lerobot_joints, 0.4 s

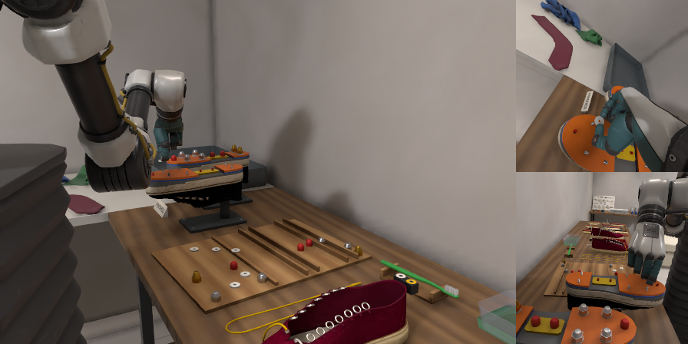R joints 31 4 89 11 -83 -11, 588 -233 182, 0 0 -100, 98 21 0, 8, tips 17 28 107, 19 57 108, 6 45 65, -10 42 57, -22 41 52. Torso joints 419. Base. Camera -530 -368 418, 97 -10 -24, -10 -99 -1
{"j1.pos": 30.8, "j2.pos": 3.8, "j3.pos": 88.9, "j4.pos": 10.9, "j5.pos": -83.0, "j6.pos": -10.5, "grip.pos": 8, "thumb_x.pos": 17.5, "thumb_y.pos": 27.8, "thumb_z.pos": 107.0, "index_x.pos": 18.6, "index_y.pos": 56.8, "index_z.pos": 108.4, "middle_x.pos": 6.4, "middle_y.pos": 44.6, "middle_z.pos": 64.7, "ring_x.pos": -9.8, "ring_y.pos": 41.8, "ring_z.pos": 57.2, "little_x.pos": -21.8, "little_y.pos": 41.1, "little_z.pos": 51.8, "t1.pos": 419.4, "forward.pos": 0.0, "left.pos": 0.0, "turn_left.pos": 0.0}

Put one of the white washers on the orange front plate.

{"j1.pos": 30.5, "j2.pos": 3.9, "j3.pos": 88.2, "j4.pos": 11.0, "j5.pos": -82.0, "j6.pos": -10.7, "grip.pos": 0, "thumb_x.pos": 17.3, "thumb_y.pos": 29.1, "thumb_z.pos": 105.5, "index_x.pos": 19.5, "index_y.pos": 51.9, "index_z.pos": 105.9, "middle_x.pos": 6.4, "middle_y.pos": 44.7, "middle_z.pos": 64.8, "ring_x.pos": -10.0, "ring_y.pos": 41.1, "ring_z.pos": 58.0, "little_x.pos": -21.5, "little_y.pos": 41.2, "little_z.pos": 51.6, "t1.pos": 419.4, "forward.pos": -0.1, "left.pos": -0.1, "turn_left.pos": 0.0}
